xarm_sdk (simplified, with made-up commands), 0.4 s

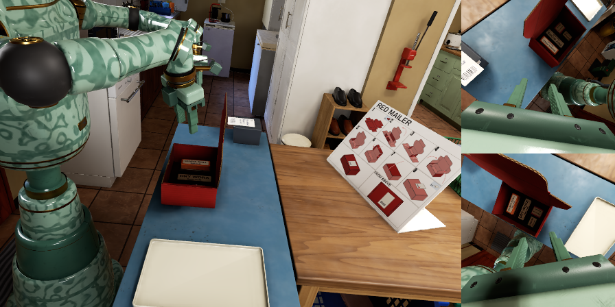R 466 -148 284, 13 25 -96, 63 -77 -11, 45. L 449 271 233, 12 -49 -86, -87 -47 14, 43. Base. Camera 522 -878 628, 8 86 -50, 99 -2 12
right.set_servo_cartesian([466.4, -147.6, 284.1, -173.4, -14.7, 37.7])
right.set_gripper_position(347)
left.set_servo_cartesian([448.9, 271.1, 232.8, 170.5, -28.9, -57.3])
left.set_gripper_position(333)
base.move(0.0, 0.0, 0.0)

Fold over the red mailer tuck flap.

right.set_servo_cartesian([508.2, -178.0, 301.3, -173.4, -25.0, 72.6])
left.set_servo_cartesian([523.8, 235.6, 216.7, 174.5, -38.0, -80.4])
base.move(-0.1, 0.0, 0.0)
